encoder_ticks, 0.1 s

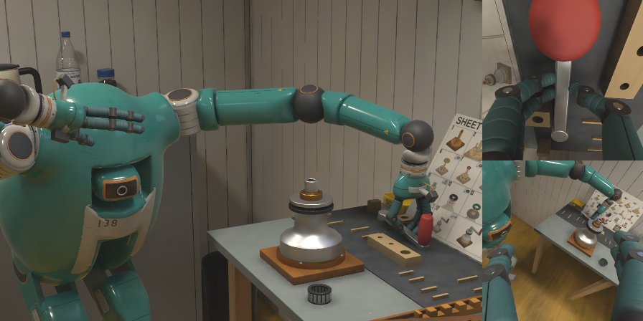R joints 50 125 -12 122 10 58 166, 353 -150 329, -2 91 -40, 91 18 36, 126, tips 0 -75 146, 12 74 147, -12 74 147. L joints 108 67 -93 46 -76 88 -109, 606 477 30, -12 8 -99, -34 -94 -3, 14, tips 0 16 145, 12 -16 146, -12 -15 146. Torso joints 391. Base. Camera 1582 -924 659, -72 65 -26, 67 74 -2
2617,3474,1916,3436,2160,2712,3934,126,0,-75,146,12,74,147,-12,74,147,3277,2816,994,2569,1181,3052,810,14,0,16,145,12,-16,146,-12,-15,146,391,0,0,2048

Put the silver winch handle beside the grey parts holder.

2626,3479,1906,3441,2163,2706,3933,126,0,-75,146,12,74,147,-12,74,147,3276,2815,994,2568,1182,3052,809,17,0,18,145,12,-18,146,-12,-17,146,391,0,0,2048
